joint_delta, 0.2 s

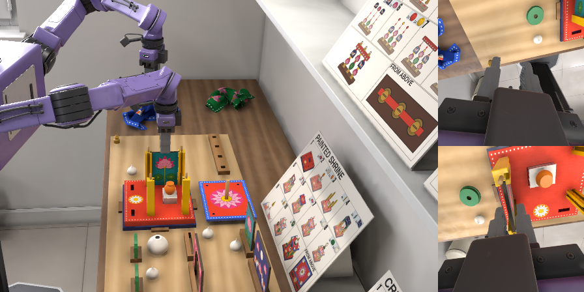R joints 106 -6 71 64 -37 -96 78, 514 98 180, 0 0 -100, 27 -96 0, 18. L joints 155 59 40 114 -27 -107 65, 433 288 299, 0 0 -100, -17 -99 0, 32. Torso joints 769. Base. Camera 798 -1315 1012, -7 87 -50, 99 12 6

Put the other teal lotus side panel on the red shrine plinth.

R558610511630521483527500 L499498501500500502500500
